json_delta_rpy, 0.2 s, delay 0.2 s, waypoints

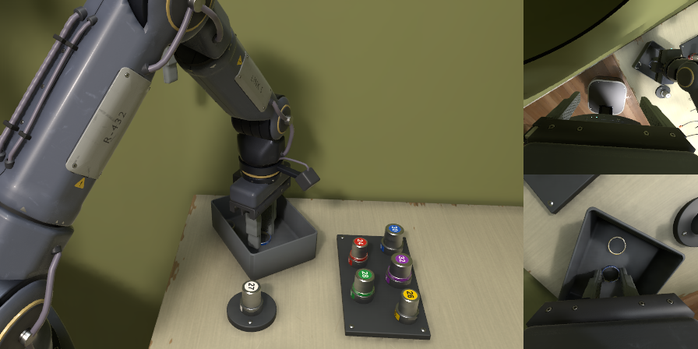R 499 -199 17, 0 -1 -100, -99 -11 0, 32. L 446 -10 286, 0 0 -100, 0 -100 0, 110. Camera -46 -632 586, 66 52 -54, 62 -78 0

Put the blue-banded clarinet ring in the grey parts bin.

{"right": {"position": {"x": -0.2, "y": -0.1, "z": 0.0}, "rotation": {"roll": 0.2, "pitch": -0.1, "yaw": 0.2}, "grip": 0.42}, "left": {"position": {"x": -0.1, "y": -0.6, "z": 0.2}, "rotation": {"roll": 0.0, "pitch": -0.1, "yaw": 0.0}}}
